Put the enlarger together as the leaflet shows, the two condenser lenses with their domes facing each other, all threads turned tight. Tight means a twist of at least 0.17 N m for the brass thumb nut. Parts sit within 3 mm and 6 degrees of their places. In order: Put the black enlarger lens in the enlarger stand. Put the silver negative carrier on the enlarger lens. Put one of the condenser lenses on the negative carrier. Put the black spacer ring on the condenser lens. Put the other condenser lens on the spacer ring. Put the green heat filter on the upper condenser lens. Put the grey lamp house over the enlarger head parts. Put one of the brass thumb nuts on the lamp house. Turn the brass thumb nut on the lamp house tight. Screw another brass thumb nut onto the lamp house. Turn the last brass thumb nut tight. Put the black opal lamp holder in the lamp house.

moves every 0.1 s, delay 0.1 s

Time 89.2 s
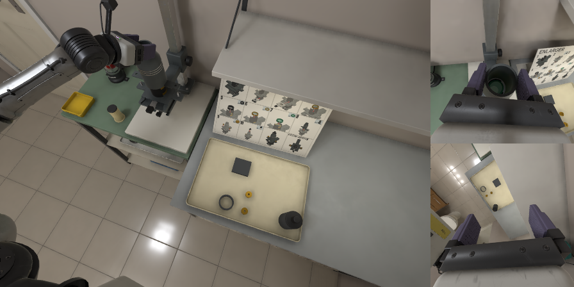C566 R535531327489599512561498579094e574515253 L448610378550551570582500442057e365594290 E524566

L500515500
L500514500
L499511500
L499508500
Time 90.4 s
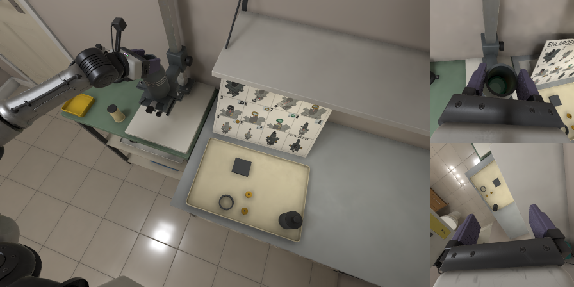C566 R535531326489599512561498579094e574515253 L448622378550551570582500442057e366599289 E524566

hold
L500501500500500500513
hold
hold
hold
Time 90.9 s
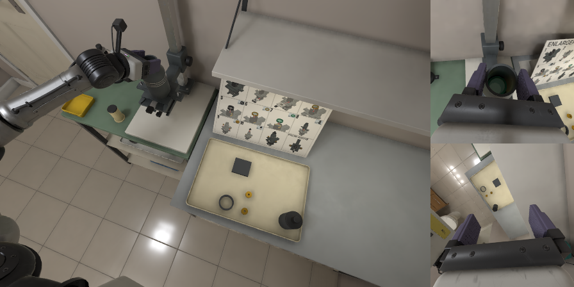C566 R535531327489599512561498579094e574515253 L448623378550551570582500442058e366599289 E524566

hold
hold
L499497498
L497492496
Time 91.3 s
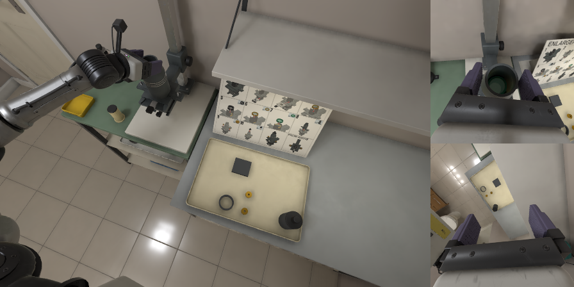C566 R535531327489599512561498579094e574515253 L448623378550551570582500442070e366599289 E524566

L493484492
L491477487e486484491
L492476478e484479489
L497481467499499500500
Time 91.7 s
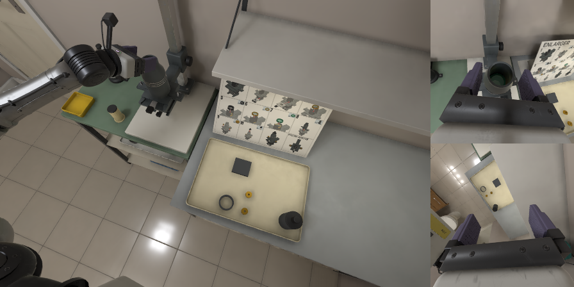C566 R535531327489599512561498579094e574515253 L445615373550551570582500442070e362594287 E524566

L506493460499498500484
L518511458498498501500
L526524458498498501500
L528527460499498501500
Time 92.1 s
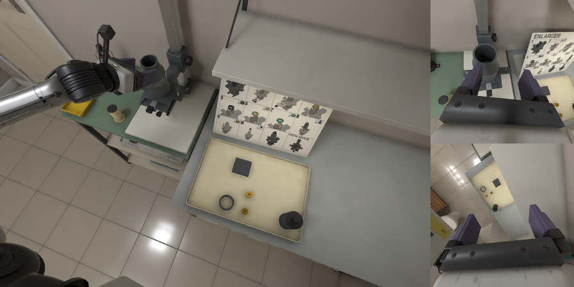C566 R535530326489599512561498579094e574515253 L449615356547553570583499444065e357588282 E524566

L529528461499497501500
L530528462498497500500
L532529464498497500500
L532530466498498501500e529552495
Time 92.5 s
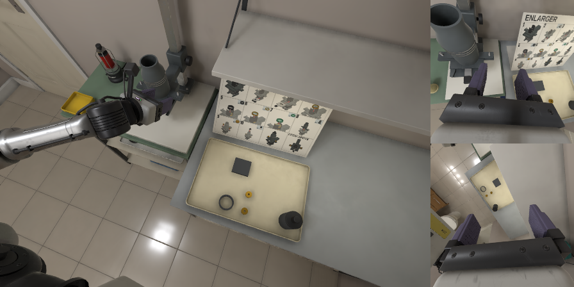C566 R535530326489599512561498579094e574515253 L461627340544555571585499448054e362603282 E524566

L533530467498498501500
L534530467499497501500
L535530469499497501500
L536531470498497501500
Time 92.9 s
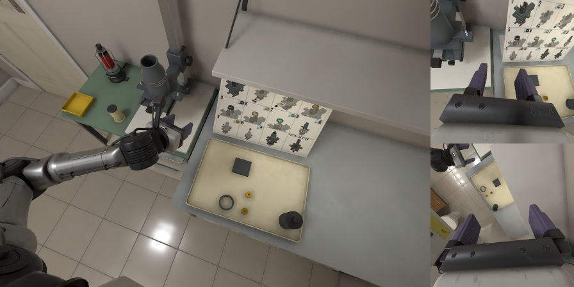C566 R535530327489599512561498579094e574515253 L476639326540557572587499452054e376625279 E524566

L537531471498497501500
L537531471498497501500e542538480
L536530471498498501500e541534478
L536531471498498501500e539529477
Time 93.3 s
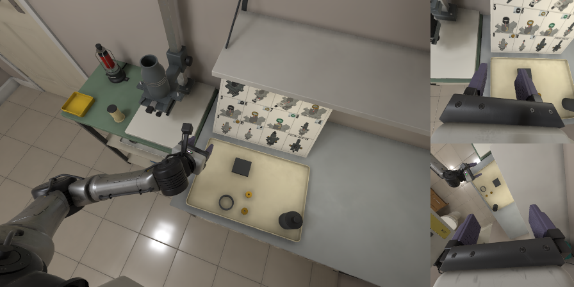C566 R535530327489599512561498579094e574515253 L491653314536559572590499455054e393642272 E524566

L536531472499497501500
L537530472499497500500
L537530471498497500500
L536530471498497501500
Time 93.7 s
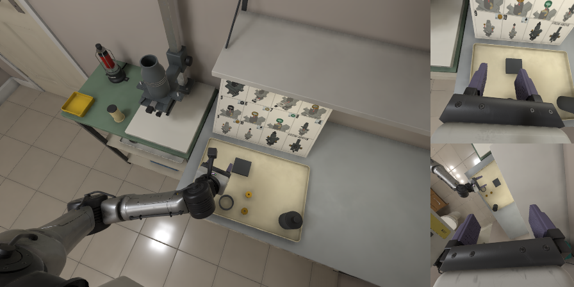C566 R535530326489599512561498579094e574515253 L507666301533561572591499459054e410653262 E524566

L536531471498497501500
L536531471498498501500
L534529472498498501500
L531525475499498501500
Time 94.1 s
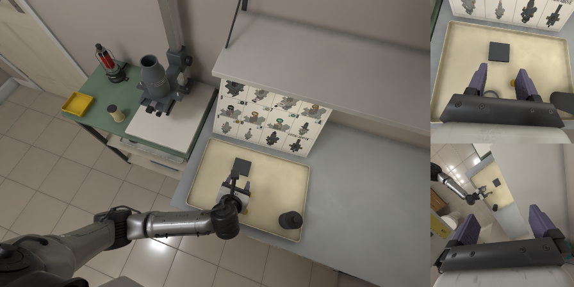C566 R535530327489599512561498579094e574515253 L522679289529563572593500463054e426659253 E524566

L524520480499498500500
L516514487
L509508493
hold
